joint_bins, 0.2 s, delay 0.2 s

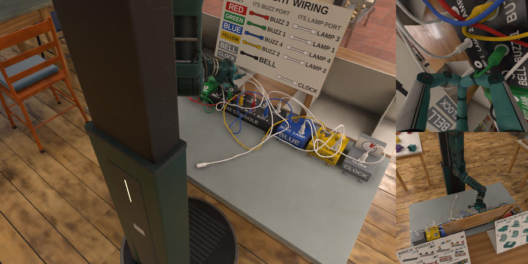R joints -35 -6 80 -79 -68 -39, 467 74 100, 72 -2 -69, -35 85 -39, 0, tips 0 -9 138, 5 3 135, -9 5 138. Torso joints 808. Base. Camera -417 -411 781, 57 43 -70, 60 -80 1

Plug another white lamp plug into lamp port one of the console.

128 129 123 126 129 132 5 128 128 128 128 128 128 128 128 128 128 128 128 128
